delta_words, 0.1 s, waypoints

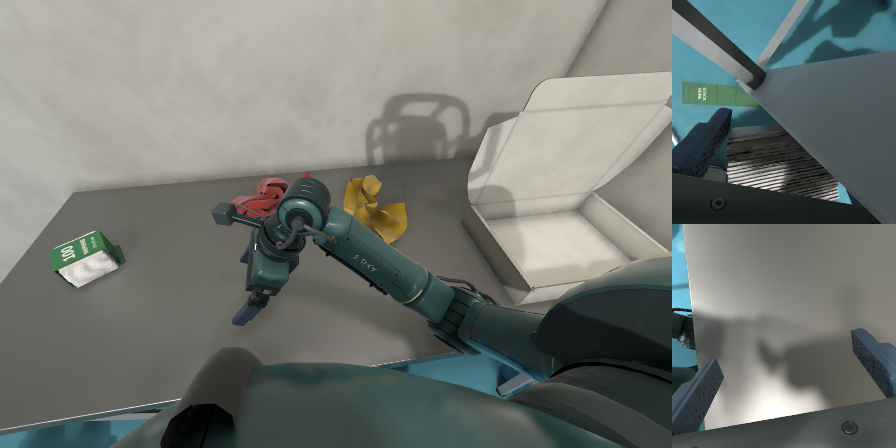R -158 414 250, -56 82 -8, -13 0 99, 110. L -232 813 117, 5 94 34, 83 -23 51, 86. Base. Camera 1315, 0 72 69, 100 0 0

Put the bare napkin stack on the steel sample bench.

R up 1 L left 1 ccw 1 close 5 B500500500
